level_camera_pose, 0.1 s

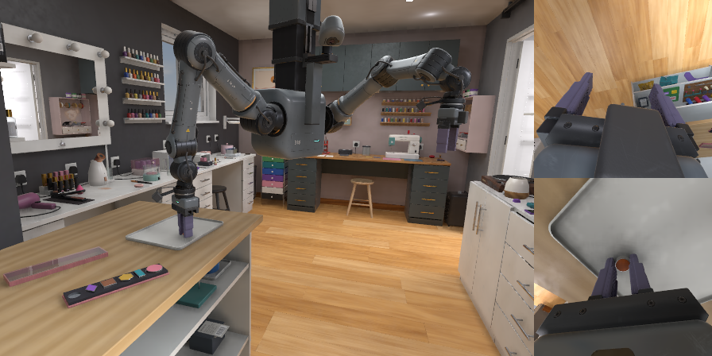R -263 381 1006, 0 100 0, -67 0 75, 23. L 572 90 1015, 0 100 0, -68 0 -73, 94. Base. Camera 401, 0 19 98, 100 -2 0
R434595501500600500433500575023 L643522504500600500432500427094 B500500500

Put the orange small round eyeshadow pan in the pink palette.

R434593501500600500433500575021
